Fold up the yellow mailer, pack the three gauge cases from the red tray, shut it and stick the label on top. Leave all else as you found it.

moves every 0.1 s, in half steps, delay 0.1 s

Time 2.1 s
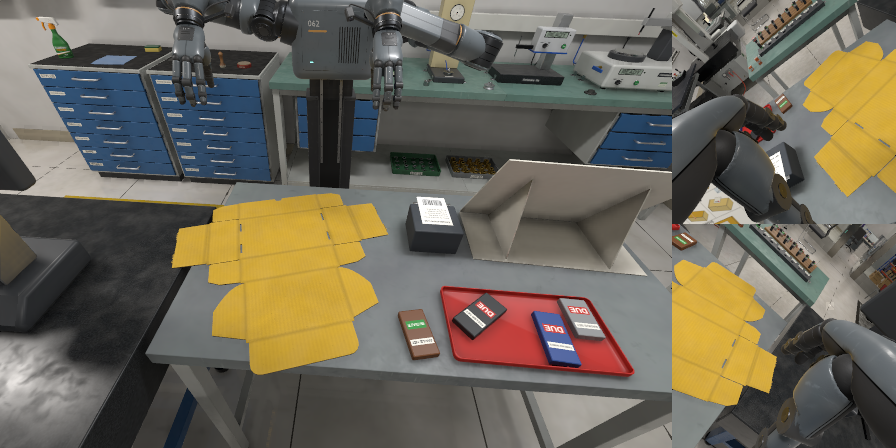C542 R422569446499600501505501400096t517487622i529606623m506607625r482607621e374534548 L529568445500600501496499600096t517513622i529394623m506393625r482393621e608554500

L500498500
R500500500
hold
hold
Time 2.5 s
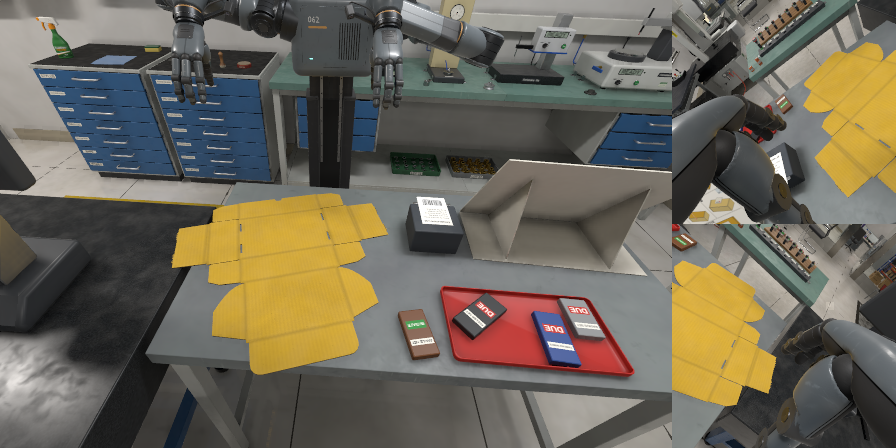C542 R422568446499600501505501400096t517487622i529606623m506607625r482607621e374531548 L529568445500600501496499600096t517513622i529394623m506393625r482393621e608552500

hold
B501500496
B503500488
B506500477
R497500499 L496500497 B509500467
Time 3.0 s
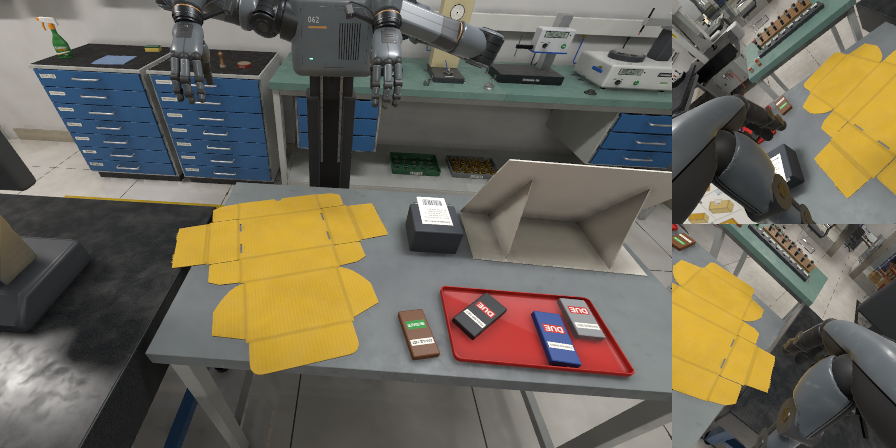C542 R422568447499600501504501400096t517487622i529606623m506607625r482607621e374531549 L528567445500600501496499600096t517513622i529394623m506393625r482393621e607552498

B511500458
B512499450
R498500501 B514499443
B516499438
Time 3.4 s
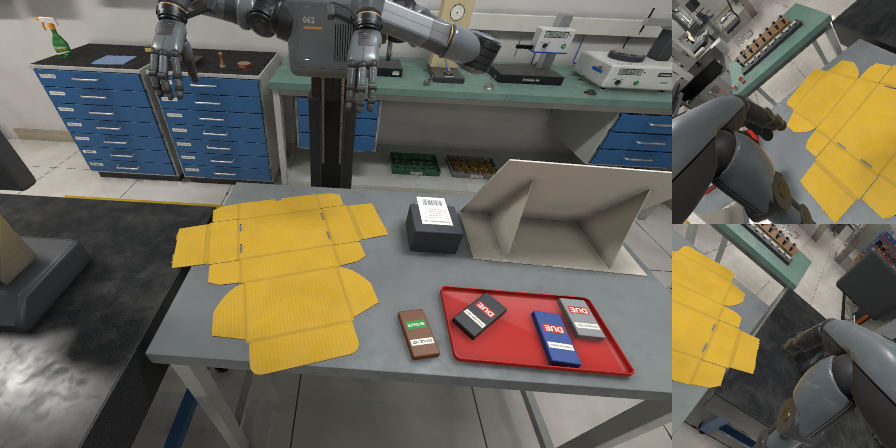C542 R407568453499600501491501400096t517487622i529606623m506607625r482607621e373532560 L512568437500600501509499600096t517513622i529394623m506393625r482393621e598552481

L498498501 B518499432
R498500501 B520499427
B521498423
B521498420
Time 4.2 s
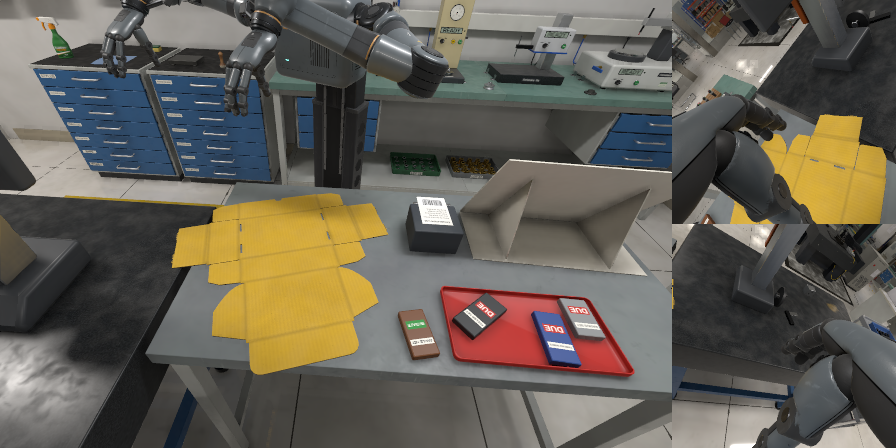C542 R362568489500600501449501414096t517487622i529606623m506607625r482607621e378532600 L450567429501600501551499586096t517513622i529394623m506393625r482393621e546552431

B520498426
B519498430
B517499435
B515499442
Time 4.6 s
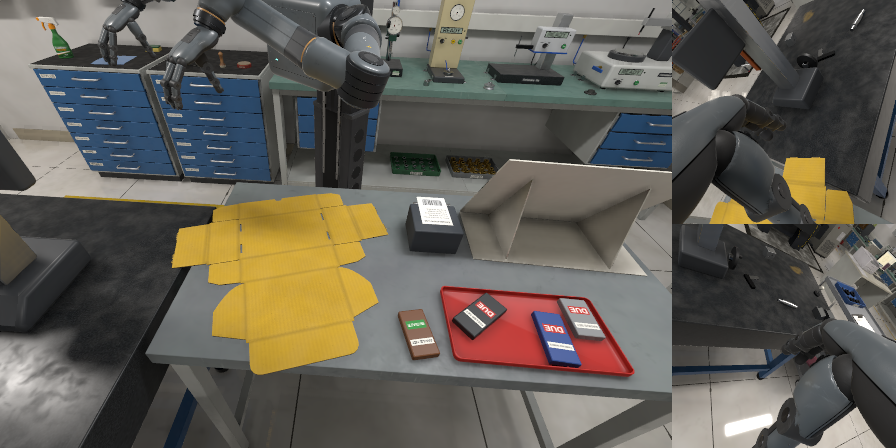C542 R346568514500600501431501428096t517487622i529606623m506607625r482607621e388532619 L418567435501600501570499572096t517513622i529394623m506393625r482393621e513552415

B514499449
R504498498 B512499455
L502500499 B510499463
B507499473
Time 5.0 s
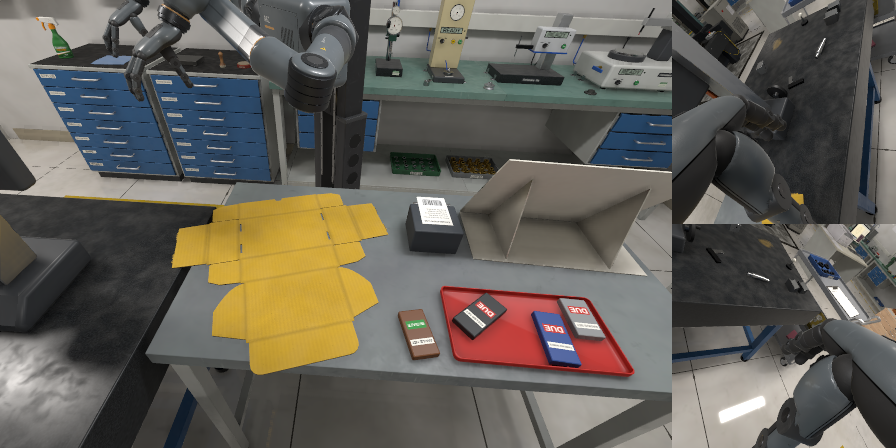C542 R340568532500600501421501439096t517487622i529606623m506607625r482607621e397532630 L400567443501600500579499561096t517513622i529394623m506393625r482393621e487552409

R502498499 B504499482
R503498496 L505498497 B502499491
hold
hold
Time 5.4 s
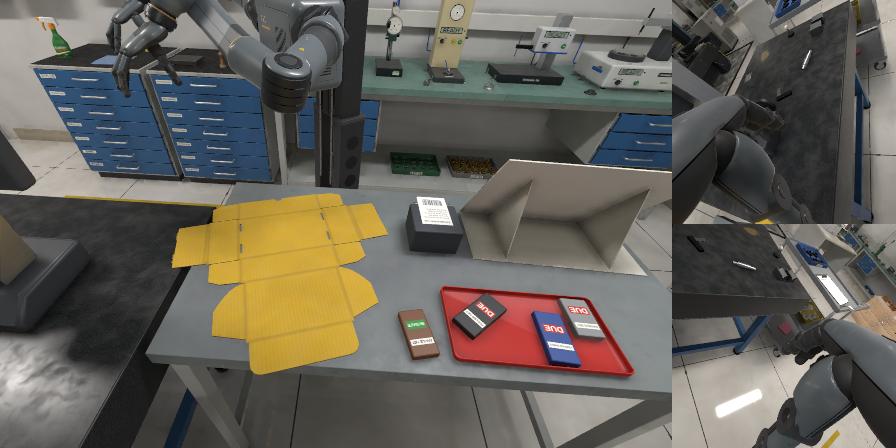C542 R337568540500600501416501445096t517487622i529606623m506607625r482607621e401531634 L390567448501600500584499555096t517513622i529394623m506393625r482393621e478552408

hold
hold
B500500500
B500500503
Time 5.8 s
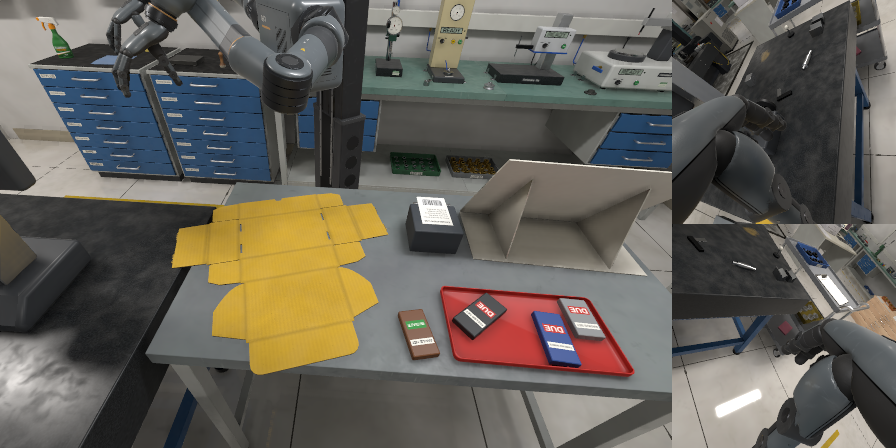C542 R338568540500600501416501445096t517487622i529606623m506607625r482607621e400531633 L391567448501600500584499555096t517513622i529394623m506393625r482393621e478552408

B500500509
B501500517
B502500526
R500500496 L501500497 B502500534
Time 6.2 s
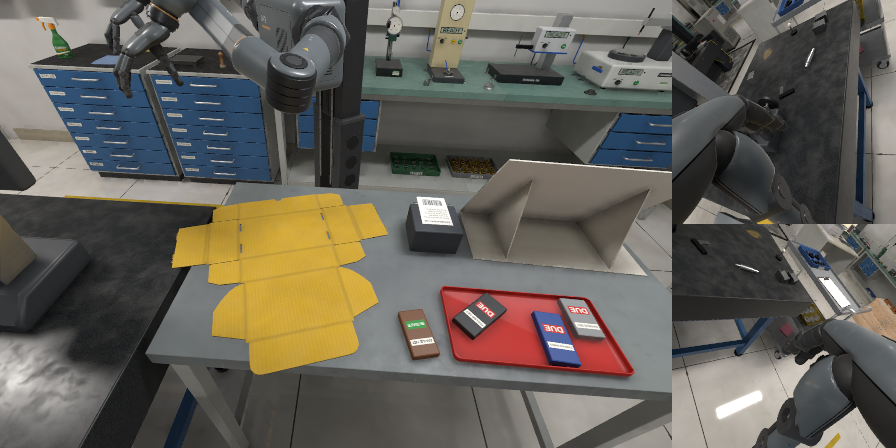C542 R337568537500600501418501443096t517487622i529606623m506607625r482607621e398531631 L393567446501600500582499557096t517513622i529394623m506393625r482393621e481552408

B502500542
B502500548
L504500498 B503500554
B503500559
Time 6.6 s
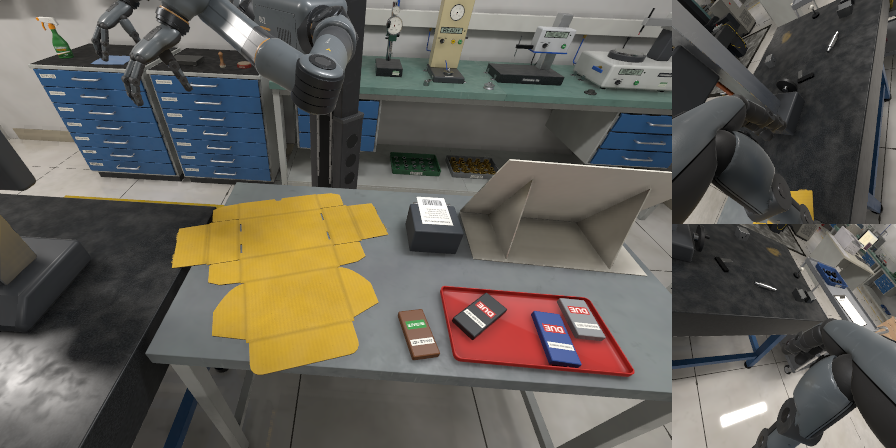C542 R338568518500600501425501434096t517487622i529606623m506607625r482607621e387531620 L403567435501600500575499566096t517513622i529394623m506393625r482393621e496551408

B504500565
R501500497 B504500571
B504500575
L502500499 B504500579
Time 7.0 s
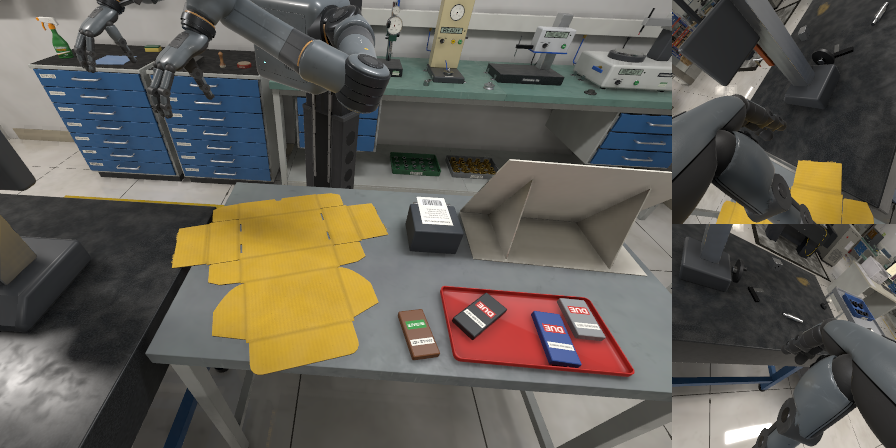C542 R342568490500600501439501421096t517487622i529606623m506607625r482607621e371531599 L423567421501600501561499579096t517513622i529394623m506393625r482393621e519552412

B505500581
B505500584
B505500586
B505500586
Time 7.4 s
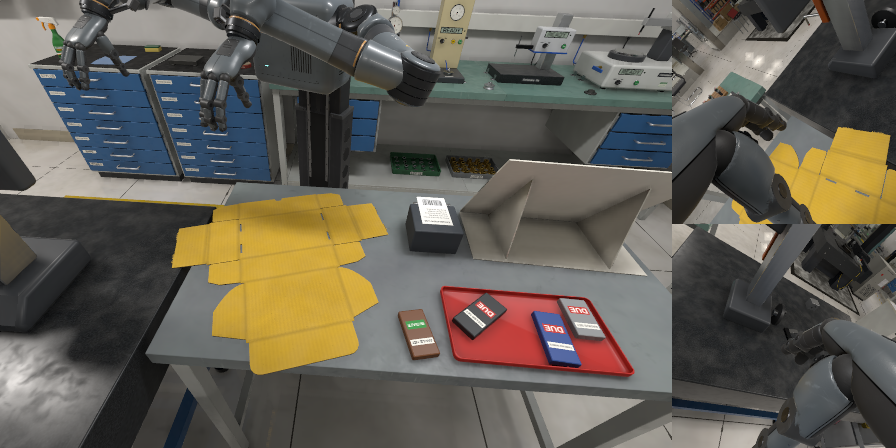C542 R356568457500600501459501409096t517487622i529606623m506607625r482607621e358531569 L451567408500600501541499591096t517513622i529394623m506393625r482393621e546552423

B505500584
B505500583
B505500581
B504500578
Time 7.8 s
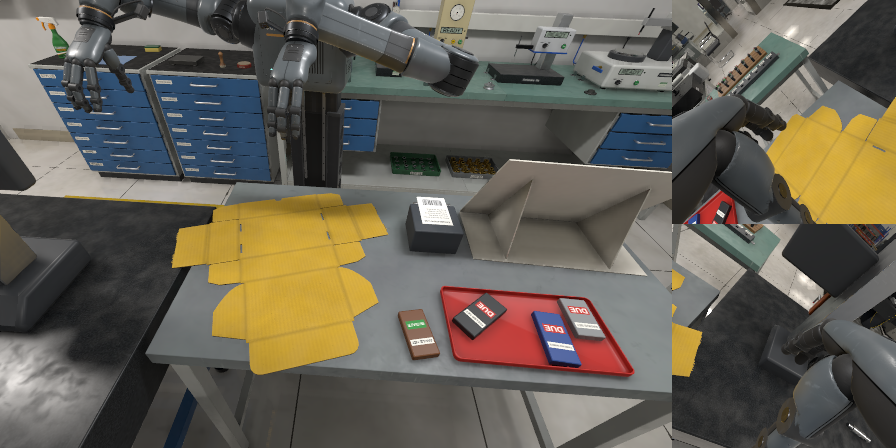C542 R379568426500600501484501401096t517487622i529606623m506607625r482607621e352531536 L483567403500600501517499599096t517513622i529394623m506393625r482393621e571552441

B504500575
B504500570
B504500565
B504500559
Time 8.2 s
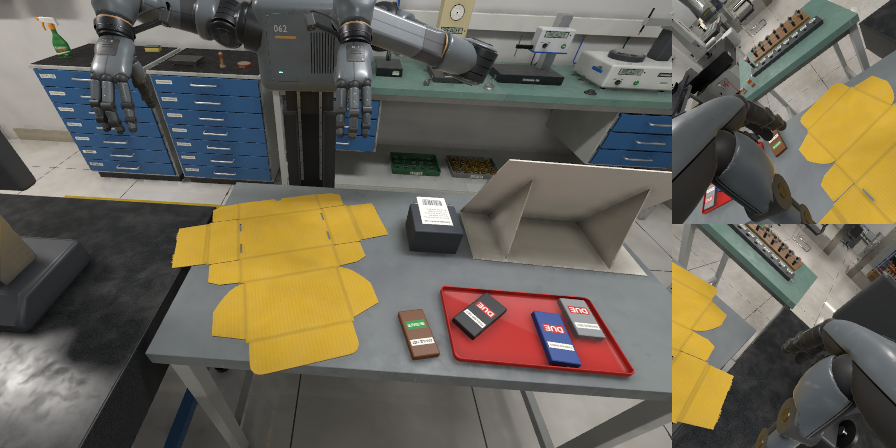C542 R404568405499600501506501400096t517487622i529606623m506607625r482607621e355531506 L511567405500600501494499600096t517513622i529394623m506393625r482393621e589552462

B503500553
R498500501 B503500546
B503500538
L498498501 B502500530
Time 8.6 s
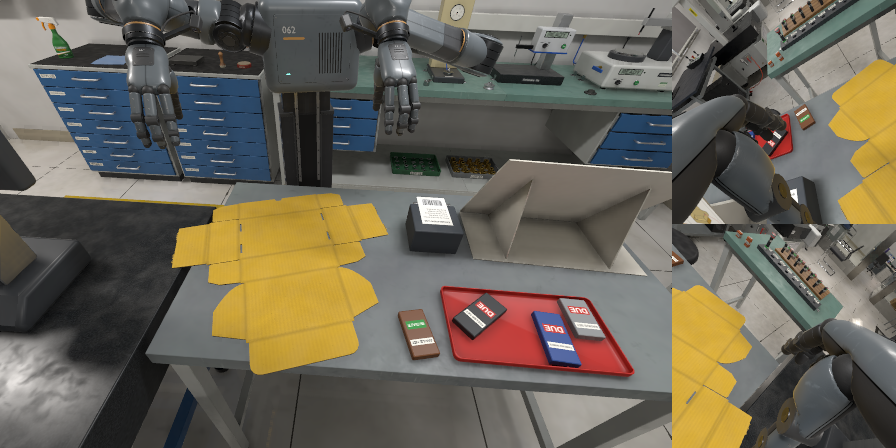C542 R426568393499600501522501403096t517487622i529606623m506607625r482607621e360531484 L531567410500600501478499598096t517513622i529394623m506393625r482393621e599552479

R498500501 L497500499 B501500523
R496500502 B501500515
L496498500 B501500507
hold
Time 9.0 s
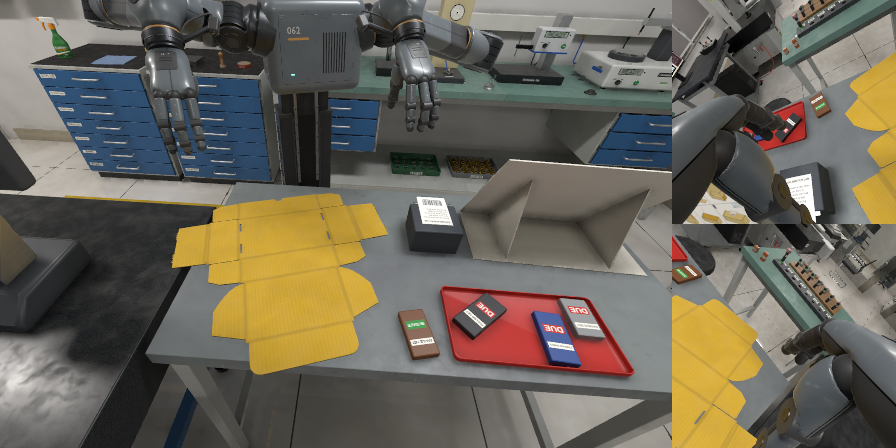C542 R436568389499600500529501404096t517487622i529606623m506607625r482607621e364531475 L540567414500600501471499596096t517513622i529394623m506393625r482393621e602552487

hold
hold
hold
hold
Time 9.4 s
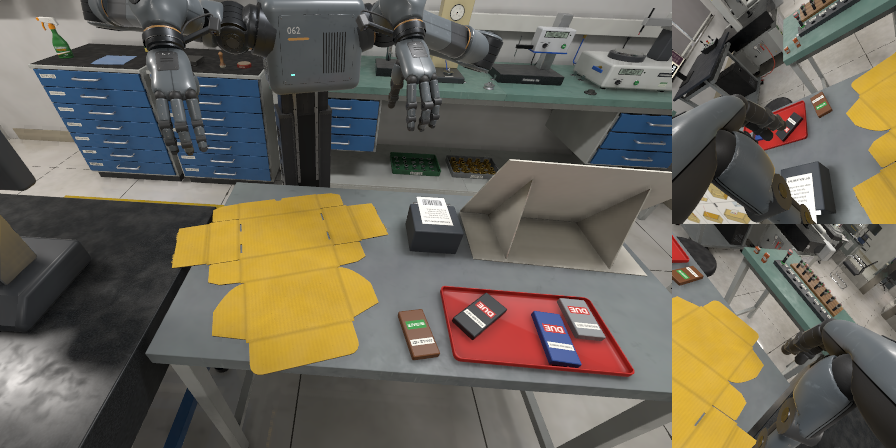C542 R437568388499600500530501405096t517487622i529606623m506607625r482607621e364531474 L540567414500600501471499596096t517513622i529394623m506393625r482393621e602552487

L498502501500502500500
L495514503504508498500
L488532508508518498500e493526499
L480548513512528498500e492546502
L473564518517538498500e488558504
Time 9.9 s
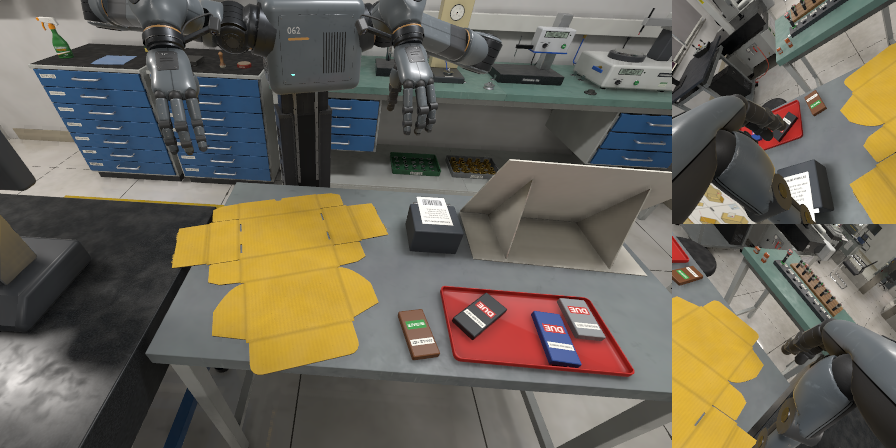C542 R436568388499600500530501405096t517487622i529606623m506607625r482607621e364531474 L538570415501600504477497597096t517513622i529394623m506393625r482393621e602554487

L468576525517548498500e482572509
L460584532518556500500e480584517
L455588539514560502500e473590525
L453588544512564505500e467596537
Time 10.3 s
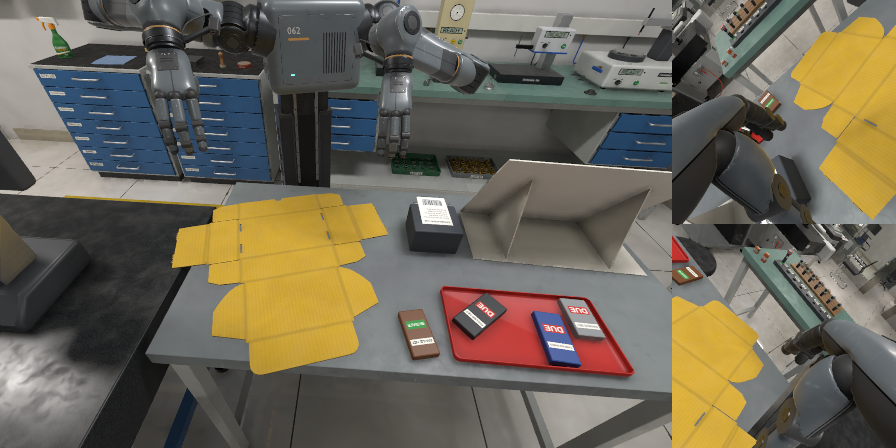C542 R437568388499600500530501405096t517487622i529606623m506607625r482607621e364531475 L532586421505599515512484598096t517513622i529394623m506393625r482393621e598569489

L452582547507566510500e460596545
L451576545501564511500e455594552
L453570544496560513500e450588560
L454562542490556516500e446580566
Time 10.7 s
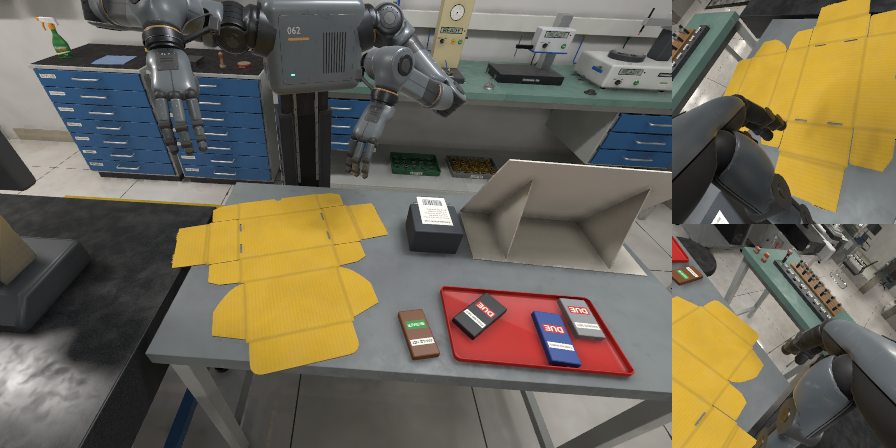C542 R437568388499600500530501405096t517487622i529606623m506607625r482607621e364531474 L521604431508598517557482580096t517513622i529394623m506393625r482393621e590590499

L458552537486550516500e444568567
L463542533485542514500e445556564
L469534527485534514500e449544558
L477526521486526512500e456534550
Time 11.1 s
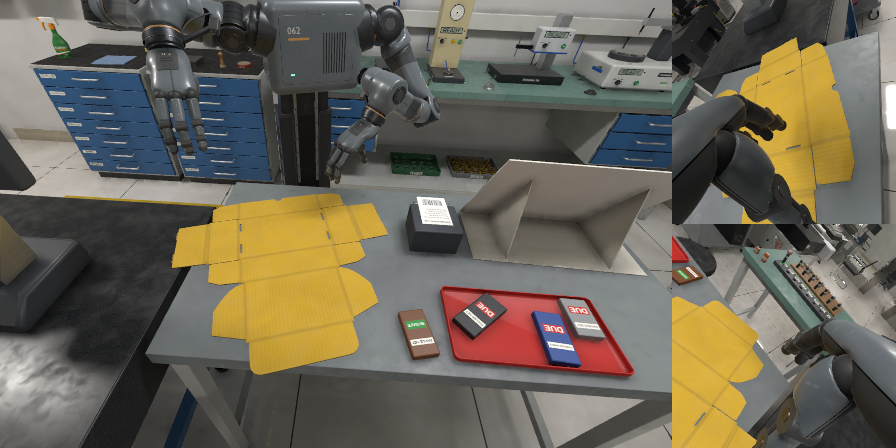C542 R437568388499600500530501405096t517487622i529606623m506607625r482607621e364531474 L512616439500600506584497554096t517513622i529394623m506393625r482393621e578605513

L480520515487518509500e464524539
L487512509490512507500e473514527
L494506505495506503500e487506514
Le496502505
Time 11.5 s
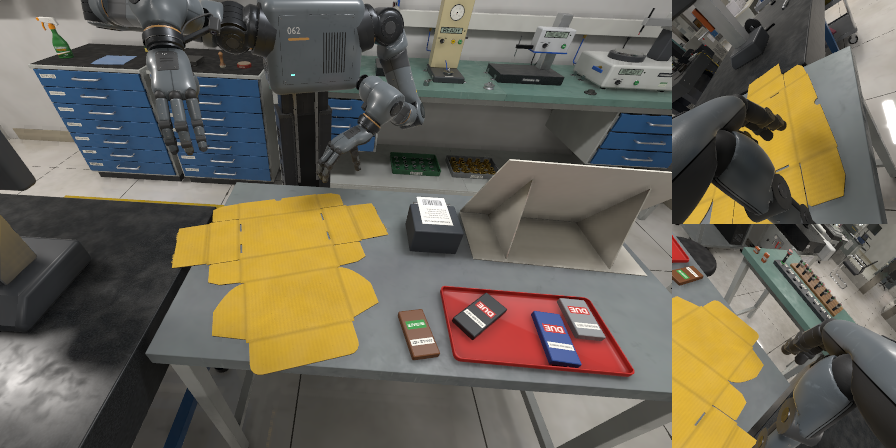C542 R436568388499600500530501405096t517487622i529606623m506607625r482607621e364531474 L507621442492600497591508541096t517513622i529394623m506393625r482393621e570610522

hold
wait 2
Lm500508500r500502501
Lm500530495r502525501
Li500501500m500553475r505555485
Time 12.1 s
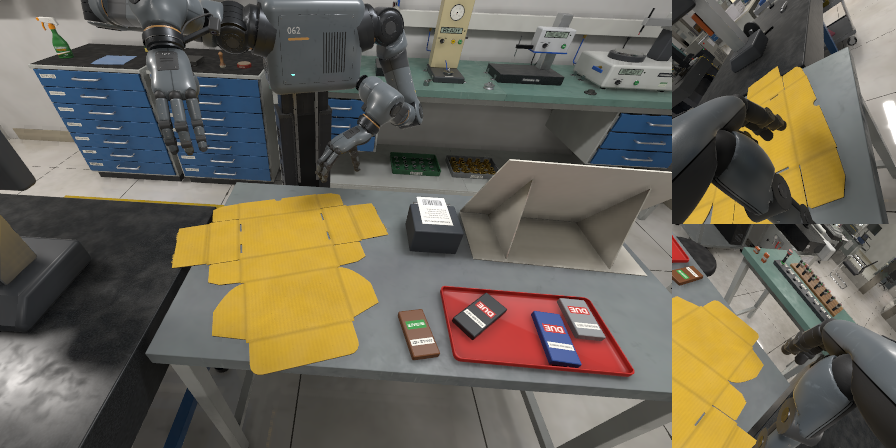C542 R437568388499600500530501405096t517487622i529606623m506607625r482607621e364531474 L507621442492600496591509540096t517513622i529394623m506395625r482393621e570611523

Lm500552454r505560459
Lm500532457r502539449
Lr501515463
Lm500502491r500503485
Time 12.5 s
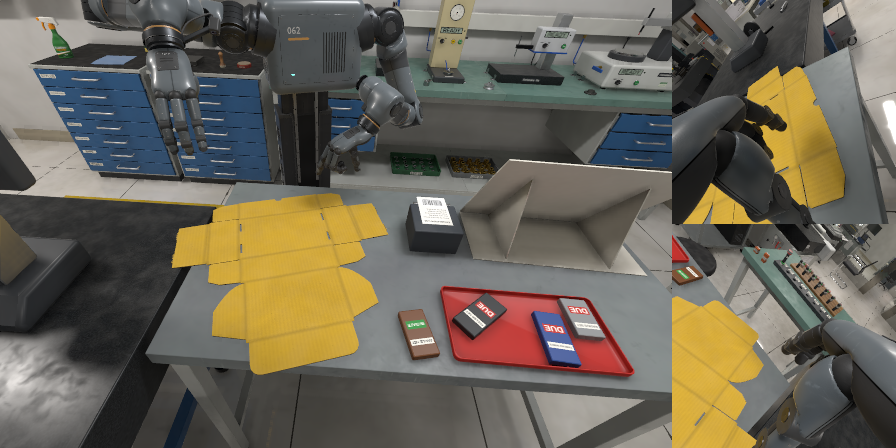C542 R437568388499600500530501405096t517487622i529606623m506607625r482607621e364531474 L507621442492600496591509540072t517513622i529395624m506454584r487458585e570611523

Lr500501494
Lr500499496
Rm500492500r500498500
Rm500470495r502475501
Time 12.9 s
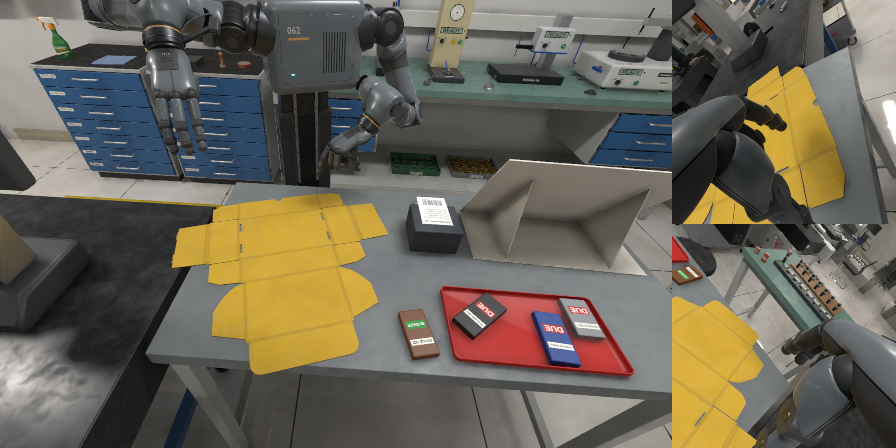C542 R436568388499600500530501405096t517487622i529606623m506607625r482607621e364531474 L507621442492600496591509540071t517513622i529395624m506456575r487460568e570611523

Rm500447475r505445485
Ri500499500m500448454r505440460
Rm500468457r502460446
Rr501485464
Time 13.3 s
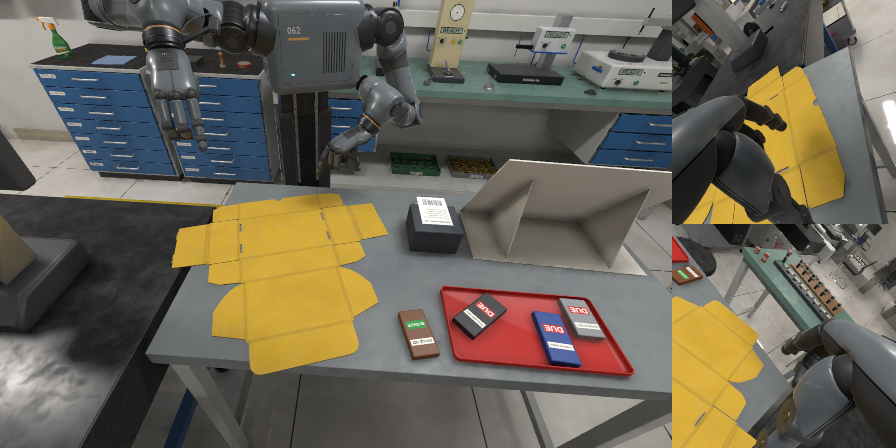C542 R437568388499600500530501405081t517487622i529606624m506564611r486566616e364531474 L507621442492600496591509540071t517513622i529395624m506456575r487459567e570611523

Rm500498491
Rr500500495
R501504502500498500500t500503501i499492501r500501496 Lt500497501i499508502
R505518509500490500500t500508502i499486502 L500504500t500492502i499514502
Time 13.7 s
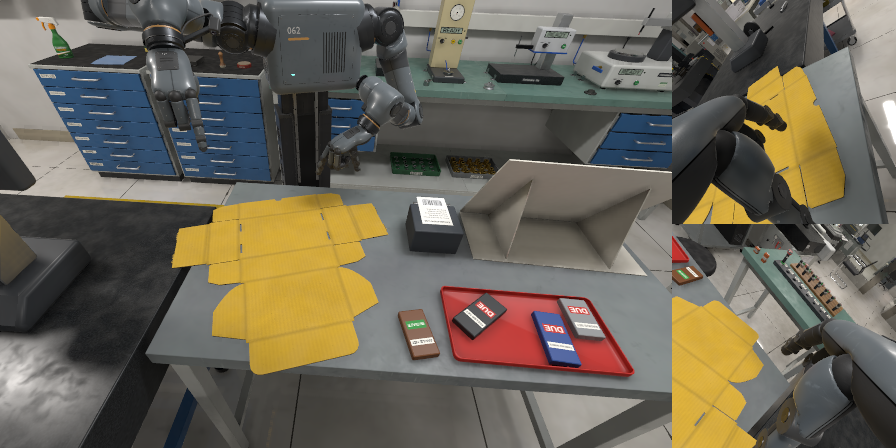C542 R437568388499600500530501405071t517487622i529605624m506544575r487539570e364531474 L507621442492600496591509540071t517513622i529395624m506456575r487459567e570611523

R507536519500482500500t500511502i499484498 L500508500t500488501i499516498
R510554529500472500500t500510501i499487493 L501514502t500490501i499511495
R512570537500464500500t500510498i499488487 L500518500t500490498i500510489
R513576538500462500500t500510493i499490487 L500526500t500490492i499510486
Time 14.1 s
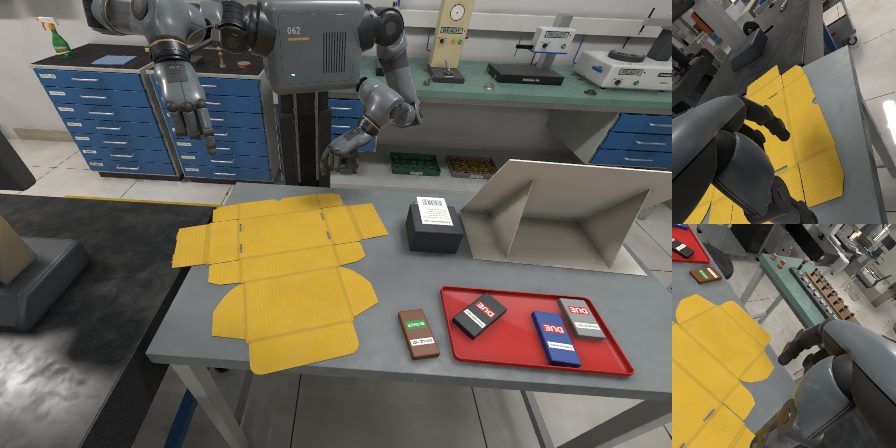C542 R438576392499600501542501409051t517498624i527587622m506544575r487540567e363535477 L507623442492600496591509540051t517502624i527413623m506456575r487459567e570611524

R513576538500462500500t500511488i500497493 L500532500t500488486i500504493
R516574539499460498500t500511487i500499498e493514522 L500536500t500489486i500503494
R516574539499460498500t500508499i500495498m500500499r500500499 L500534500t500495499i500503499r500500499
R515576537500462500500t500499500i500498498m500499500r500500499 L503536501t500491503i499512495m500500497r500500497
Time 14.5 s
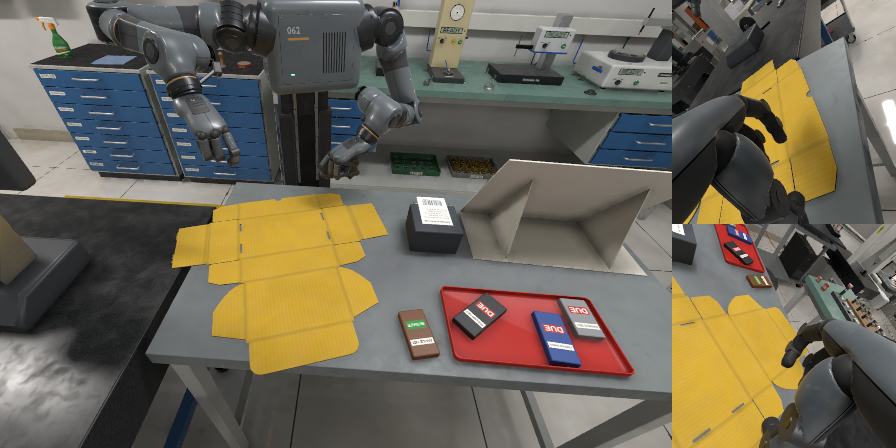C542 R441592400499600500567500426033t517512613i527579611m506544575r487540567e361541482 L507629442492600496591509540033t517488612i527421611m506456575r487459567e570611526

R514574536500462500500t500501498i500501500m500500501 L501536502t500500499i500501500m500501500r500501500
R513574538500462500500t501509494i500494498m500500499r500500499 L500536500t501492494i500505498m500500499r500500499
R515574537500462500500t500500497i500501500m500501500r500500501e508474476 L500532500t500503495i501494501m500500502r500500502
R516576539500462500500t500499500i500499499r500500501 L502526499t500502497r500500501
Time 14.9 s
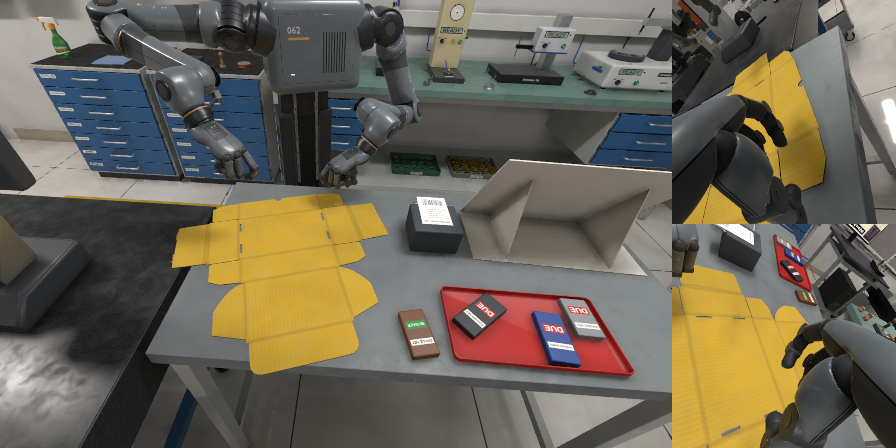C542 R444606408500600500584500445030t517514612i527577610m506544575r487540566e361540481 L507636442492600497591508540025t517483612i526427609m506457574r487460566e569611529

R515574537500462500500t499497498i500504501m500500501 L502520499
R511564530500466500500e517484455 L500514500501500502500
R508556525500470500500e500544482 L500508500
R509560531502470499500t500500499i500501500e489584501 L498504501
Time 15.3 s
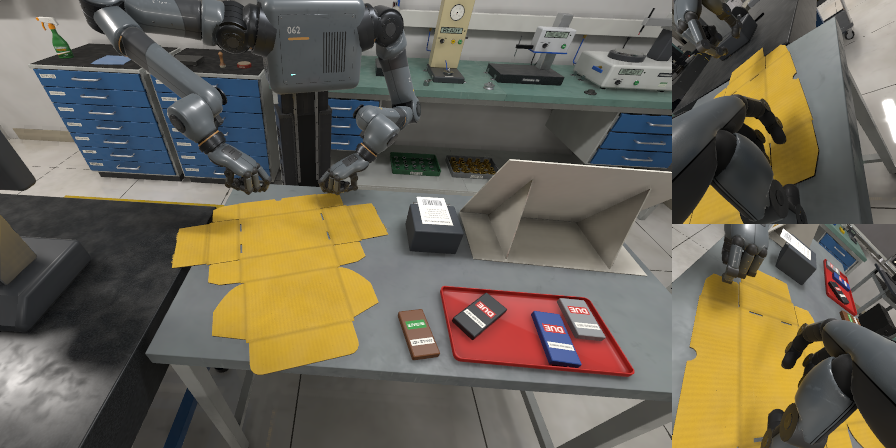C542 R447624417499600500597501474028t517516609i527576609m506544575r487540567e365533472 L507642442492600497591509540028t517484608i527423609m506456575r487460567e569611530

R511570539502466499500e496596505
R513566538500466500500e501586502 Le494502501
R513552529500472500500
R510536520500480500500
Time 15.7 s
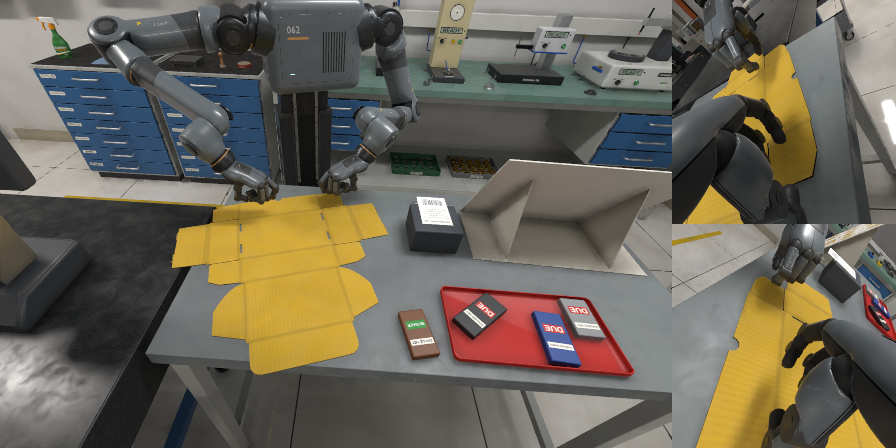C542 R450638424500600500600500498028t517516608i527577609m506544575r487540567e364551472 L507642442492600497591509540028t517484608i527423609m506456575r487460567e569611530

L502498499
hold
hold
R500500500
